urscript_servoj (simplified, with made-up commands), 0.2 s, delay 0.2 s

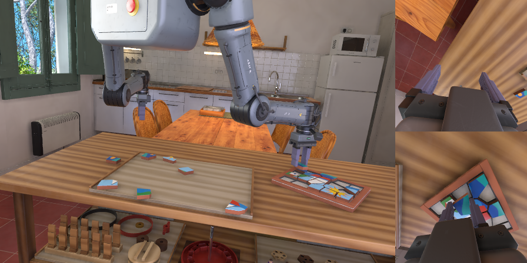R joints 19 4 12 72 -17 -91 -58, 531 -328 72, -1 0 -100, 88 -47 -1, 39. L joints 5 4 35 97 3 -104 -72, 389 495 133, 0 0 -100, -57 -82 0, 94. Torso joints 595. Base. Camera -558 -682 423, 75 62 -23, 65 -76 7
right: servoj([0.3278, 0.0644, 0.2067, 1.2489, -0.2975, -1.5901, -1.0038])
right: rq_move(150)
left: servoj([0.0927, 0.0737, 0.6029, 1.6960, 0.0440, -1.8164, -1.2509])
left: rq_move(0)
set_torso([0.595])
set_base([0.000, 0.000, 0.0000])

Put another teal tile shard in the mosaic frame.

right: servoj([0.5102, 0.1544, 0.1772, 0.9452, -0.4170, -1.4651, -1.1981])
right: rq_move(158)
set_base([0.000, 0.000, 0.0004])
